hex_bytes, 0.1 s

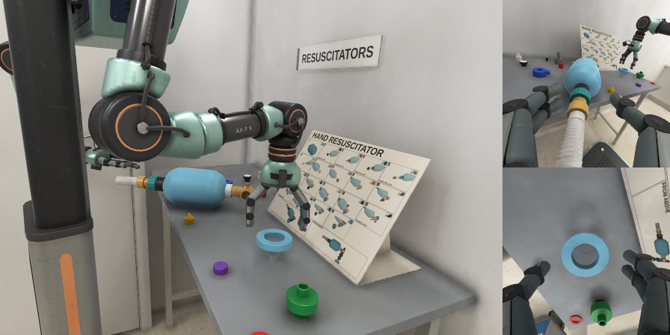R 71 298 659, -1 100 2, 100 1 3, 102, tips 0 -60 146, 12 59 147, -12 59 147. L -396 272 1016, 98 12 -16, -14 -16 -98, 66, tips 0 42 146, 12 -41 147, -12 -41 146. Base. Camera 396, 1 25 97, 100 -4 0

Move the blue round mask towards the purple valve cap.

74F8097F37CB7E881B2E980080080080080080080080080080080080080080080079E800800800800800800800800800800800800
